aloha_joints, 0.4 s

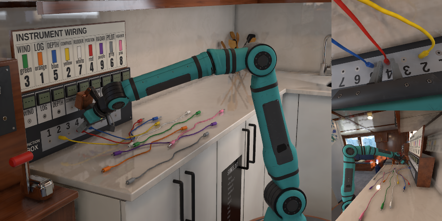R joints -35 7 98 -47 42 65, 803 372 63, 75 -5 -66, 6 100 -1, 23. Camera -211 1647 541, 44 -86 -25, -89 -45 -2
[-0.619, 0.118, 1.709, -0.815, 0.734, 1.137, 0.21]

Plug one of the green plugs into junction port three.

[-0.643, 0.050, 1.751, -0.790, 0.745, 1.098, 0.21]
